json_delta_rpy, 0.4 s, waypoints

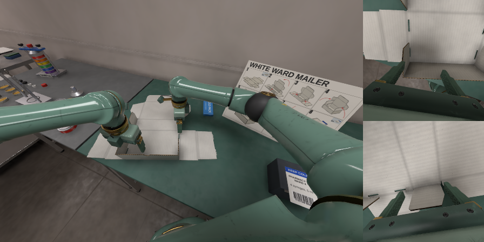R 544 -127 33, -1 0 -100, 96 -26 0, 100. L 429 102 91, 4 1 -100, -47 -88 -2, 92. Base. Head -16 48. Camera 145 -22 502, 64 -18 -74, -27 -96 0

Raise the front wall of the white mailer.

{"right": {"position": {"x": -10.9, "y": 2.5, "z": 7.5}, "rotation": {"roll": 0.0, "pitch": 0.0, "yaw": -1.2}}, "left": {"position": {"x": -3.4, "y": 0.9, "z": -15.5}, "rotation": {"roll": 0.7, "pitch": 0.8, "yaw": 0.4}, "grip": 0.84}, "head": {"pan": 0.1, "tilt": 0.0}}
